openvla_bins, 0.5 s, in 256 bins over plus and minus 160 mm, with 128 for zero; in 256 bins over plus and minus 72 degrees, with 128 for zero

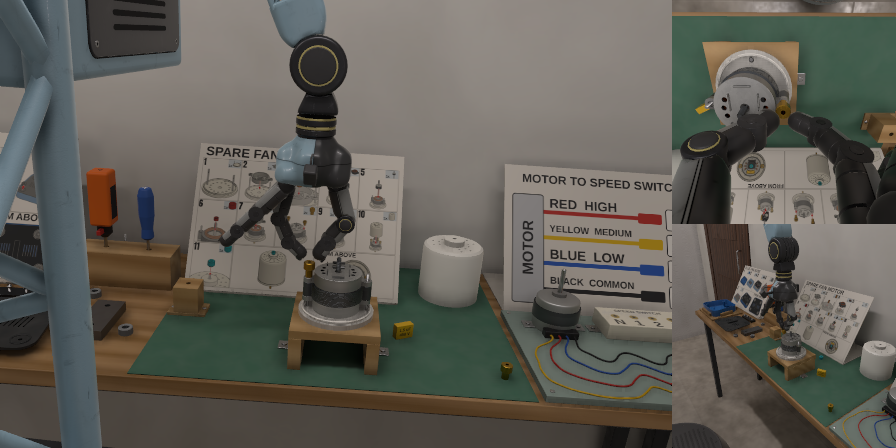R -41 35 913, -6 95 31, -100 -8 5, 8, tips 0 -17 175, 30 125 157, 0 14 178, -30 123 159. Base. Camera 1285, 6 -95 -32

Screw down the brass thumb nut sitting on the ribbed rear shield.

128 128 127 134 45 101 15 128 128 128 128 128 128 128 128 128 128 128 128 128 128 128
